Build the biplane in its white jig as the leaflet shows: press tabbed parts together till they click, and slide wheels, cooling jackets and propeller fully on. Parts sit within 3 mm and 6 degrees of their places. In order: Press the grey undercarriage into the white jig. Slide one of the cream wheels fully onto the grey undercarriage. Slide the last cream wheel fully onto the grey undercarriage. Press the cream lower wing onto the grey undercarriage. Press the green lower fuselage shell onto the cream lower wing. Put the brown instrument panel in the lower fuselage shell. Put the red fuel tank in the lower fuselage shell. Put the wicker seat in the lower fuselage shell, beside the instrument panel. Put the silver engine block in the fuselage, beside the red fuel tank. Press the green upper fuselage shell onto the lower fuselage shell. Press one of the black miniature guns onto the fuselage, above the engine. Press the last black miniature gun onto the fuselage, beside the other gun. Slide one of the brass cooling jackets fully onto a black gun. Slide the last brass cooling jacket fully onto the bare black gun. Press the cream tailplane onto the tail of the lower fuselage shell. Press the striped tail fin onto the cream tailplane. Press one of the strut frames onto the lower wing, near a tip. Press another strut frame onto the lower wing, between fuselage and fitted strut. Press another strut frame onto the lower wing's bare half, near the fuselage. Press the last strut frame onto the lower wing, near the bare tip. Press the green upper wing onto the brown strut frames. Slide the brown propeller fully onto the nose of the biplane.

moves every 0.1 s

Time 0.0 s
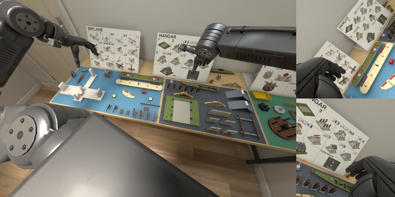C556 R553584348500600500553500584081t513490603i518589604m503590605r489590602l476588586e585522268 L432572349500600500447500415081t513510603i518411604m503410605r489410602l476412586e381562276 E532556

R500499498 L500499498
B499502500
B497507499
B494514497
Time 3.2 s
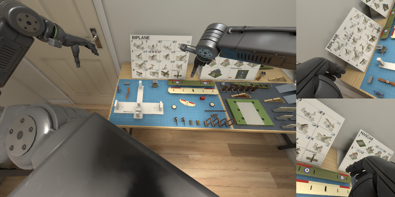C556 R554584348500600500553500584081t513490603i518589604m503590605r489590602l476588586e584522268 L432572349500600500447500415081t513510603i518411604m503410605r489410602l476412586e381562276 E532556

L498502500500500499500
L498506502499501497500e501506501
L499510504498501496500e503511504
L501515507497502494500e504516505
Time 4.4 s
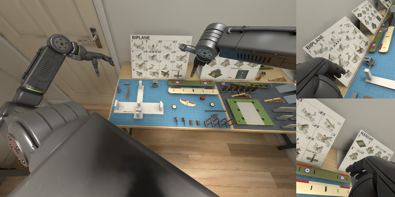C556 R553584348500600500553500585081t513490603i518589604m503590605r489590602l476588586e585522268 L441596360527595486435507424081t513510603i518411604m503410605r489410602l476412586e390582284 E532556

L557550520497516487500e534533534
L566548519498518488500e538529538
L573545517500519490500e541524541
L578540515502520493500e544518543
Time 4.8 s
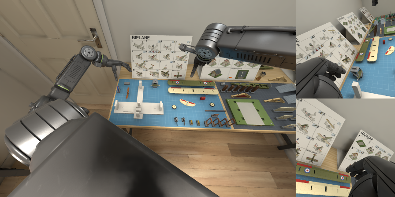C556 R553584348500600500553500585081t513490603i518589604m503590605r489590602l476588586e585522267 L464614367536590475421515440081t513510603i518411604m503410605r489410602l476412586e401591296 E532556

L581535512504521495500e546512544
L580530510506522498500e546505545
L576525509508522500500e546498544
L570520509510521503500e544491543
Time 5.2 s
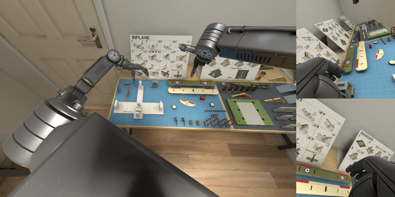C556 R553584348500600500553500585081t513490603i518589604m503590605r489590602l476588586e584522267 L486623370532590471411519459081t513510603i518411604m503410605r489410602l476412586e416594310 E532556

L562515510512520505500e542485540
L552511511514518507500e539480537
L542507514515517508500e536476534
L533504516515515509500e533474530
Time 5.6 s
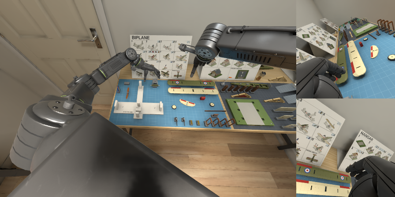C556 R553584348500600500553500585081t513490603i518589604m503590605r489590602l476588586e584522267 L505629375518596479402515484081t513510603i518411604m503410605r489410602l476412586e428589323 E532556

L525501518515513510500e529473527
L517498519514511510500e525474522
L511496519513509509500e521475518
L506494517512507508500e518479515
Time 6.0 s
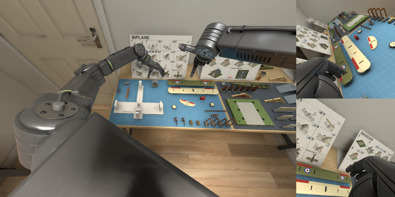C556 R553584348500600500553500585081t513490603i518589604m503590605r489590602l476588586e584522267 L510629382506599491400506499081t513510603i518411604m503410605r489410602l476412586e437580330 E532556

L503494515510506507500e514482510
L501494512508504505500e511486508
L500496508505503503500e508490505
L500497504
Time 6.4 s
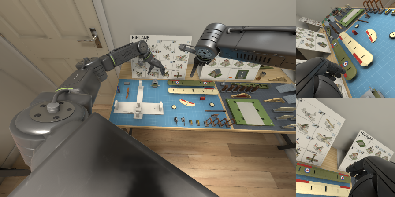C556 R553584348500600500553500585081t513490603i518589604m503590605r489590602l476588586e584522267 L510628386501600499400501504081t513510603i518411604m503410605r489410602l476412586e440575333 E532556

hold
L500499499501500501500
hold
hold
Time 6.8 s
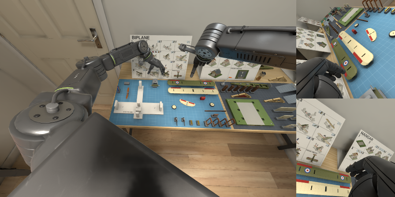C556 R553584348500600500553500585081t513490603i518589604m503590605r489590602l476588586e584522267 L510628387500600500400500504081t513510603i518411604m503410605r489410602l476412586e440574334 E532556

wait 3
L500498497
L500497497
hold
hold
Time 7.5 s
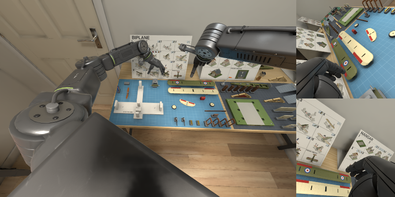C556 R553584348500600500553500585081t513490603i518589604m503590605r489590602l476588586e584522267 L510627387500600500400500504081t513510603i518411604m503410605r489410602l476412586e440574334 E532556

hold
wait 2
Li501500500r500506501l500501500
Lm501500500r500528499l501515506
Li502500500r501552479l504541500
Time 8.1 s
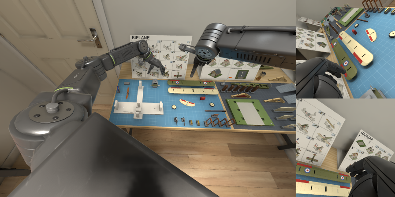C556 R553584348500600500553500585081t513490603i518589604m503590605r489590602l476588586e584522267 L510627387500600500400500504081t513510603i518411604m504410605r489420603l477416588e440574334 E532556

L500499498m502500500r502547457l506552479
Lr500526460l504536462
Lr500504477l501513466
Lr501499491l500500484
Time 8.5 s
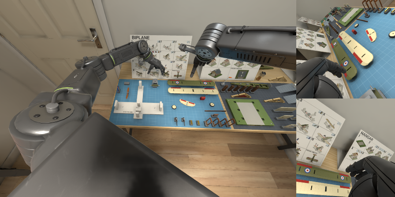C556 R553584348500600500553500585081t513490603i518589604m503590605r489590602l476588586e584522267 L510627386500600500400500504081t513511603i520411604m505410605r491466559l481467554e440574334 E532556

Ll500500495
L500500498t500495501i500508501m500505500l501500497
L500501498t500490501i500513501m500511500l501500498
L500502498t500488501i500513500m500512500
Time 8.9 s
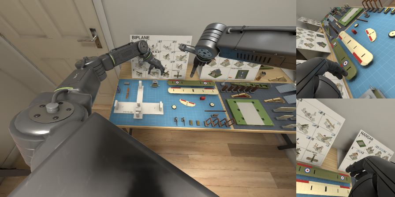C556 R553584348500600500553500585081t513490603i518589604m503590605r489590602l476588586e584522267 L510627386500600500400500504076t513506604i520419605m505416605r492466556l482467550e440574333 E532556

L501502498t500487500i500511500m500512500
L501502498t500488500i500512500m500512500
L500502498t500488500i500512500m500512500
L500503498t500487500i500512500m500512500
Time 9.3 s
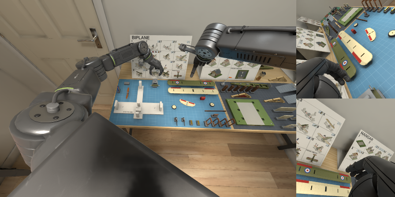C556 R553584348500600500553500585081t513490603i518589604m503590605r489590602l476588586e584522267 L510628386500600500400500504045t513490605i520435605m505431605r492466556l482467550e440575333 E532556

L500503499t500489500i500505500m500511500
L500502499t500497500i500504500m500505500
L500502499t500497500i500502500m500504500
L500502498t500498499i500503499m500502499r500500499
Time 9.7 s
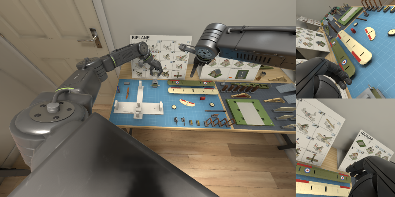C556 R553584348500600500553500585081t513490603i518589604m503590605r489590602l476588586e584522267 L510630386500600500400500504027t513481605i520442605m505441605r492466556l482467550e440575333 E532556

L500503498t501488497i499507498m500506498r500500498l500500498
L500503498t500499500i500501500m500501500r500501500l500501500
L500503498500499500500t500493499i500503500m500504500r500500499l500500499
L500502498t499504501i501497501m500498501r500500501l500500501
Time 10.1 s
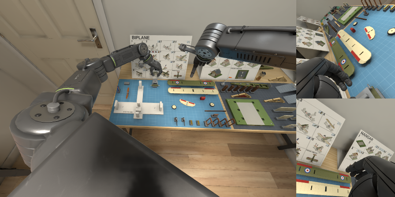C556 R553584348500600500553500585081t513490603i518589604m503590605r489590602l476588586e584522267 L510631386500600500400500503017t513475603i520446605m505445605r492466555l482467549e440576333 E532556

L500502498
L500502498
L500503498
L500503498i500499500m500499500
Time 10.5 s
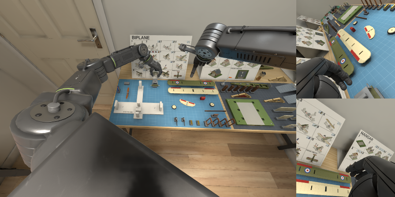C556 R553584348500600500553500585081t513490603i518589604m503590605r489590602l476588586e584522267 L510632386500600500400500503023t512479604i520443605m505443605r492466556l482467550e441576333 E532556

L501503498
L501503498
L501503498
L500504498
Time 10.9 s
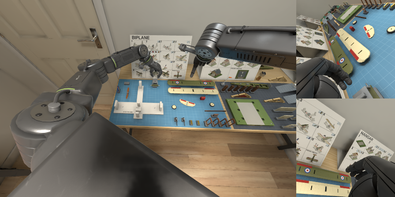C556 R553584348500600500553500585081t513490603i518589604m503590605r489590602l476588586e584522267 L510634386500600500400500503024t512479604i520442605m505442605r492466556l482467550e441577333 E532556

L500504498
L500505499
L500506499
L500509499
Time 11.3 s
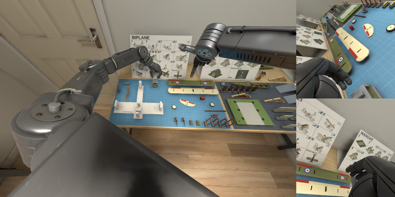C556 R553584348500600500553500585081t513490603i518589604m503590605r489590602l476588586e584522267 L510635386500600500400500503024t512479604i520442605m505442605r492466556l482467550e442578333 E532556

L500513498
L500516498
L500517498
L500513498
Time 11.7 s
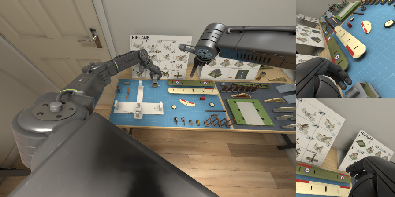C556 R553584348500600500553500585081t513490603i518589604m503590605r489590602l476588586e584522267 L510641386500600500400500503024t512479604i520442605m505442605r492466556l482467550e443580332 E532556

hold
L500503498
hold
hold
